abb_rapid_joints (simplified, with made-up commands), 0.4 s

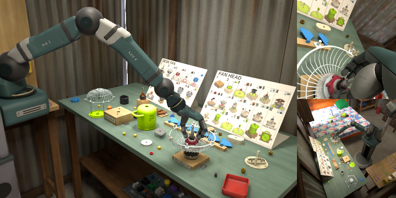R joints 51 55 83 4 0, 504 -519 113, 1 -2 -100, 63 -77 2, 34, tips 15 22 124, 21 71 125, 4 71 125. Torso joints 713. Base. Camera -342 -1028 615, 71 62 -33, 66 -75 0
MoveAbsJ [50.7,55.4,82.7,3.6,0.1], v10, fine, tool0;
g_MoveTo 33.9;
Set_thumb [15.1,22.2,124.4];
Set_index [21.5,70.9,125.2];
Set_middle [3.7,71.3,125.0];
Set_torso [712.7];
Set_base [0.0,0.0,0.0];

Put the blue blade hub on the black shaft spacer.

MoveAbsJ [50.7,51.9,83.8,6.0,0.1], v80, fine, tool0;
g_MoveTo 69.6;
Set_thumb [15.1,4.2,124.4];
Set_index [21.5,88.9,125.2];
Set_middle [3.7,89.3,125.0];
Set_base [0.1,0.0,0.0];
